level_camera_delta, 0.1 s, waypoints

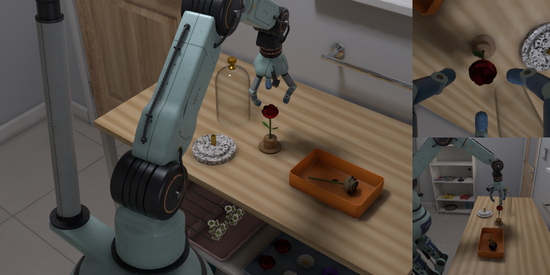R 135 945 1426, 3 99 12, -89 -3 45, 72, tips 0 -44 147, 38 22 146, -38 22 147. Base. Camera 1134, -3 61 79, 100 5 0

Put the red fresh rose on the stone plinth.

R500500500500501501499t500503500i498499500m502499500 B499500500
